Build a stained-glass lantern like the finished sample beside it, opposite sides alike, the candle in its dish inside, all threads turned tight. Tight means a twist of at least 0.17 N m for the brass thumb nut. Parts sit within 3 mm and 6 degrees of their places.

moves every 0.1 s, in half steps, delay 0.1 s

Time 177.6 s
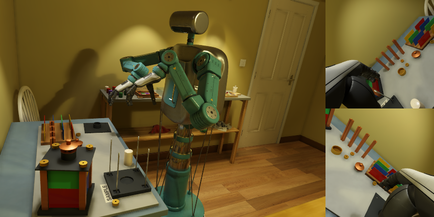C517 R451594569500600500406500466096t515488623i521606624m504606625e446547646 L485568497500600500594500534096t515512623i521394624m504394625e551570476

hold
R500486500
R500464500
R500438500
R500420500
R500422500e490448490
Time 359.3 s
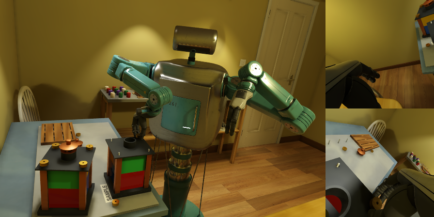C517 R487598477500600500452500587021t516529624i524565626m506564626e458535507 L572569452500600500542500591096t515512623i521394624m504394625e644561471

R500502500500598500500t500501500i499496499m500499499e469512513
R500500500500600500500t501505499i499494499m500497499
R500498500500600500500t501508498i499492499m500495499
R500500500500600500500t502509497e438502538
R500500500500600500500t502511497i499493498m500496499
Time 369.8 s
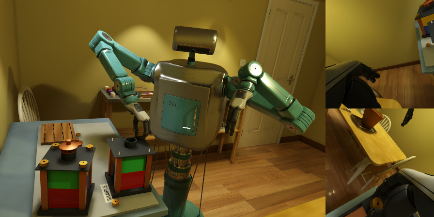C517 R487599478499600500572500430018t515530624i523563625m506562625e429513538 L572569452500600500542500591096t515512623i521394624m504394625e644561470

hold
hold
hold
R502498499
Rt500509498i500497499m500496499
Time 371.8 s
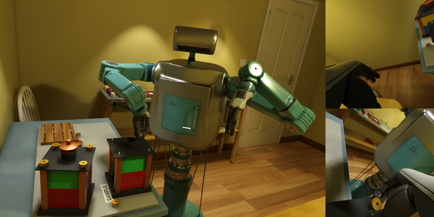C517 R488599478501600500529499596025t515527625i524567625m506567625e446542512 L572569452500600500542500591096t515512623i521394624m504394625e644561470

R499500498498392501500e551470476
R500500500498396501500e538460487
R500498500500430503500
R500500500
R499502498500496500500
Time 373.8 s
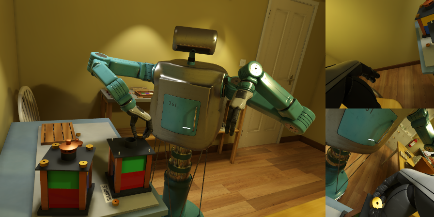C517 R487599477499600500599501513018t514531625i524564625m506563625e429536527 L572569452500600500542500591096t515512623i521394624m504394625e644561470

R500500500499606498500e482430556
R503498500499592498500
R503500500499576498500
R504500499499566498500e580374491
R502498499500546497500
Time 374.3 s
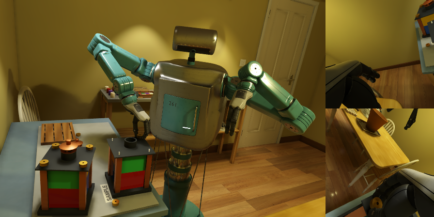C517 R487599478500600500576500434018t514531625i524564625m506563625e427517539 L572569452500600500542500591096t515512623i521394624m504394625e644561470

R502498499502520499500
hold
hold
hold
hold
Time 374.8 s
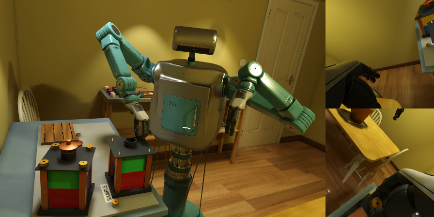C517 R487599478500600501565500424018t514531625i524564625m506563625e437503537 L572569452500600500542500591096t515512623i521394624m504394625e644561470

R504500499498484501500t502508498i500497499m500497499
R504498499498466501500t501502500i500499500m500499500
R500498497500448500500t500500499i500501500m500501500
R502498499500432500500t500499500i500503500m500502500
R502498499502420499500i500503500m500503500
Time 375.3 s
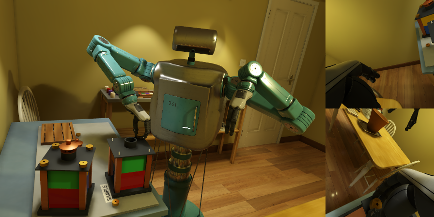C517 R488599477499600500584501446020t515528625i524564625m506563625e426519539 L572569452500600500542500591096t515512623i521394624m504394625e644561471

R499500498502406499500t499499500i500504500m500503500
R499502498500396500500t499499499i500502500
R502500499500392500500e548540429
R503500500500392500500t500499500
R503500500500390500500t501500500e569512430
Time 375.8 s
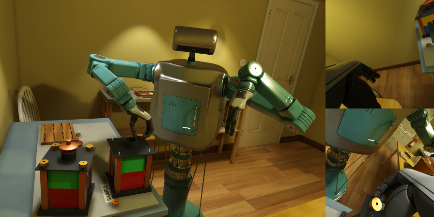C517 R488598477500600500595500532026t514526624i524567625m506567625e428539527 L572569452500600500542500591096t515512623i521394624m504394625e644561470

R500502500500390500500
R499500498500392503500e578492441
R500500500500392503500e577484449
R500500500500392503500
R500502500500392503500e555492473
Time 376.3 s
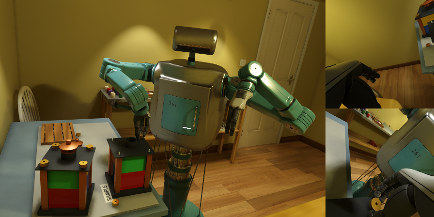C517 R488598478501600500523500597026t515526624i524567625m506567625e447540511 L572569452500600500542500591096t515512623i521394624m504394625e643561470

R499502498498392501500
R499500498498404501500e528482490
R500498500498444501500
hold
hold
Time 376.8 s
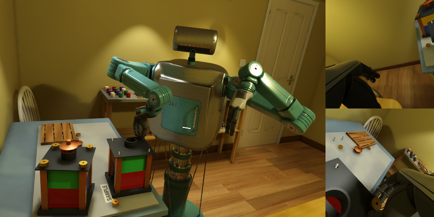C517 R488598478500600499451501587026t515526624i524567625m506567625e457537507 L572569452500600500542500591096t515512623i521394624m504394625e644561470

hold
hold
R500500500500516500500t500504500i500496500m500496500
R500500500500536500500t500505500i500495500m500495500
R500500500502566499500i500495500m500495500e484512506
R500502500500592500500t501501500i500499500m500499500
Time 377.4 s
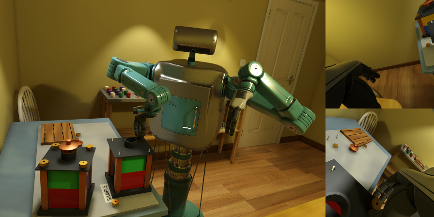C517 R488598477500600499462501593021t515529624i524564625m506564626e456538507 L572569452500600500542500591096t515512623i521394624m504394625e644561470

R500502500500606500500t502505498i499499499m500498498e455508521
R500500500500608500500t502509498i499497499m500496498
R499500498500608500500t502511497i499495498e433500542
R498500501500608500500
R498498501499608498500i499494499m500496499e423490564
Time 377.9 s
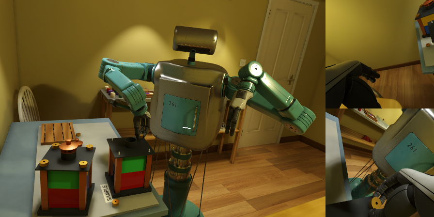C517 R488599477499600500552501586018t514530624i524564625m507562625e444540513 L572569452500600500542500591096t515512623i521394624m504394625e644561471

R500498503499608498500
R500498503500608500500e433480573
R500500503502608499500e446468570
R501500502499608498500
R501500502497604500500e479432559
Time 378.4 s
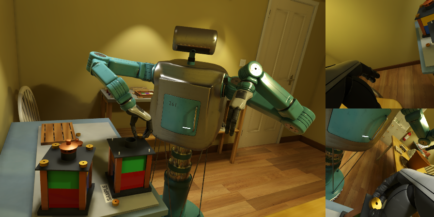C517 R488599477499600501600501502018t514530624i524563626m507562625e426535531 L572569452500600500542500591096t515512623i521394624m504394625e644561470

R503498503499584498500
R503498503499566498500
R503500500500556500500t504511497
R504500502500550500500e575390487
R504498502500530500500
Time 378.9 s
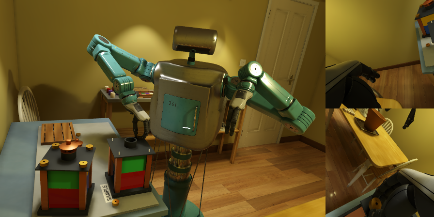C517 R487599477500600500575500434018t513530624i524563626m507561625e427515539 L572569452500600500542500591096t515512623i521394624m504394625e644561471

hold
R501500502500502500500
hold
hold
R506500501501482502500t503508498i500496499m500498499
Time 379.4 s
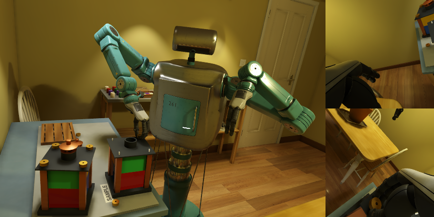C517 R487599477500600500565500424018t514530624i524563626m507562625e435505538 L572569452500600500542500591096t515512623i521394624m504394625e643561470

R506502501501464502500t501503500i500499500m500499500
R504502502500444500500t500501500i500501500m500501500e431620508
R504502502500428500500t500499500i500502500m500502500e451634497
R500500503500416500500i500503500m500503500e476620481
R497500500500404500500t500499499i500503500
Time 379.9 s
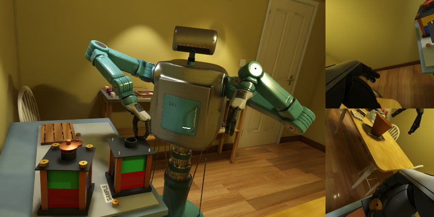C517 R488599477500600500588500452021t514527625i524564626m507563625e422528538 L572569452500600500542500591096t515512623i521394624m504394625e643561470

R500502500500394500500m500502500
R503502500500390500500t499500500e551532430
R500500500500390500500t500501500i500501500m500502500
R500498500500392500500t501500500e571506429
R502500499501392502500t501500500e577496434
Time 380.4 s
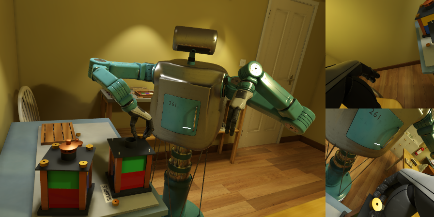C517 R488599478500600500590500544024t514527624i524567626m507566625e431543523 L572569452500600500542500591096t515512623i521394624m504394625e644561470

R502500499500392503500e578490441
R500500500500392503500
R498500501498392501500e563488463
R500502500498390501500e556472474
R499500498497390503500e547462482
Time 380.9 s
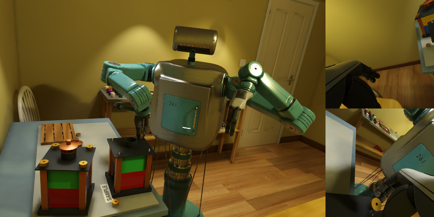C517 R488599478501600500512500599025t515527624i524567626m507567625e450542510 L572569452500600500542500591096t515512623i521394624m504394625e643561470

R499500498500408503500
R500500500501450502500
hold
hold
hold
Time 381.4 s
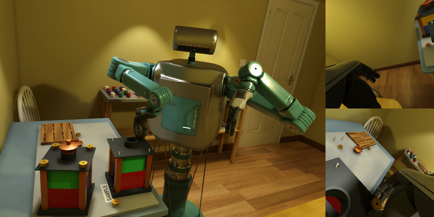C517 R488599478500600500451500587025t515527624i524567626m507567625e457537507 L572569452500600500542500591096t515512623i521394624m504394625e644561471

R500500500500516500500t500503501i500495500m500495500
R499500498500536500500t500504501i500494500
R499500498500566500500t500505500i500494500m500495500e484508506
R500500500500592500500t501503499i500498499m500499499
R500500500500606500500t502507498i499497499m500498499e454506523
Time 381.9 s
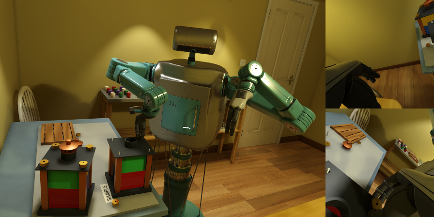C517 R488599478500600500476500597020t514528625i524563626m507563626e455538507 L572569452500600500542500591096t515512623i521394624m504394625e644561471

R500500500500608500500t502510497i499496498m500496498
R500500500500608500500t502508498m500497499e433498542
R498500501500608500500t502508498
R498498501500608500500t502509498m499496499e426492558
R500498500500608500500t503510498i499495499
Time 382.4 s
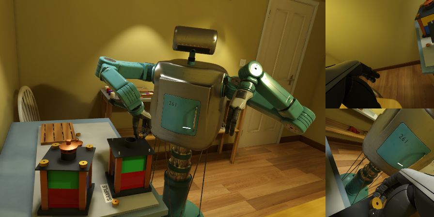C517 R488599477499600500568501573018t514530624i524563625m507563625e440539516 L572569452500600500542500591096t515512623i521394624m504394625e644561471

R500500500500608500500t503510497e435478572
R501500502499608498500
R501500502499608498500t502510497e461452566
R501498502499604498500
R501498502500588500500
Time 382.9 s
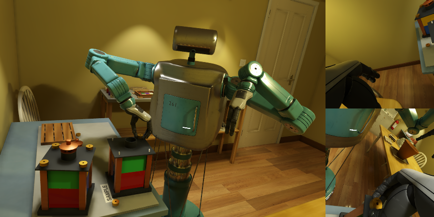C517 R488599477499600500598501482018t515530624i524563625m506562625e424532534 L572569452500600500542500591096t515512623i521394624m504394625e644561470

R503500500500570500500e530410511
R504500499500560500500e570380491
R503498500500548500500
R500498500500526500500
hold
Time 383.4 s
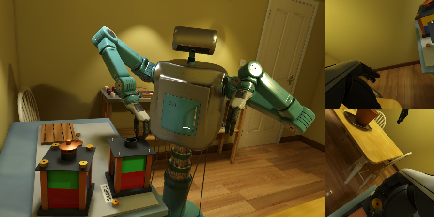C517 R488599478500600500567500426018t514529624i524562625m506562625e435505537 L572569452500600500542500591096t515512623i521394624m504394625e643561470

hold
hold
R503500500500484503500t502506499i500498499m500498499
R503500500500466503500t500501500i500499500m500499500
R500500500500446500500t500499500i500502500m500501500e413634514
